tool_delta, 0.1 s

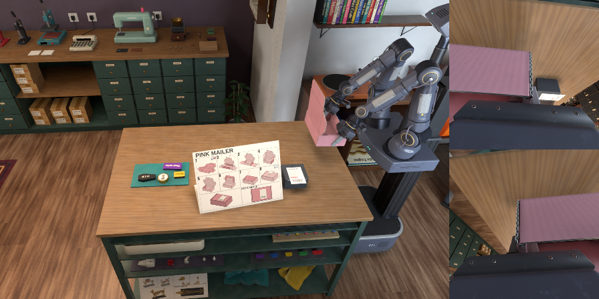R 568 1100 1548, -49 87 -4, 8 0 -100, 9. L 588 1100 1319, -50 87 -5, 8 -1 -100, 9. Base. Camera 1249, 0 66 75, 100 -1 0

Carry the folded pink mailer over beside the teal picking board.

R499501499500499499499 L500500500500500499499 B490539500
